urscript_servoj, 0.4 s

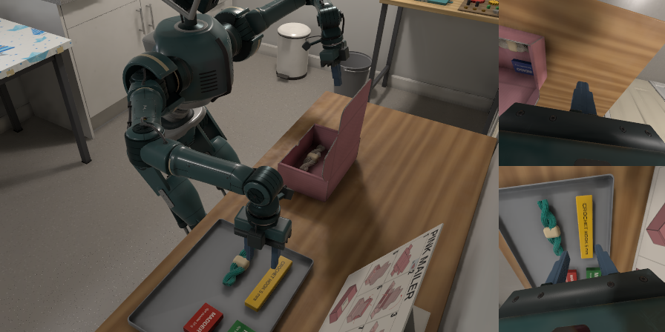R joints 98 52 -96 56 -87 93 -94, 557 -466 905, 1 -1 -100, 99 13 1, 48. L joints 126 60 -111 121 98 -83 58, 422 246 974, 26 0 -96, 0 100 0, 0. Torso joints 292. Base. Camera 872 -1025 1682, -41 66 -63, 85 53 0
servoj([1.7149, 0.9115, -1.6763, 0.9749, -1.5147, 1.6149, -1.6418]) # right
rq_move(144) # right
servoj([2.2077, 1.0514, -1.9353, 2.1118, 1.7047, -1.4464, 1.0210]) # left
rq_move(255) # left
set_torso([0.292])
set_base([0.000, 0.000, 0.0000])

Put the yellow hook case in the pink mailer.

servoj([1.6353, 0.8440, -1.6780, 0.7797, -1.5005, 1.5670, -1.6031]) # right
set_base([0.000, 0.000, -0.0002])
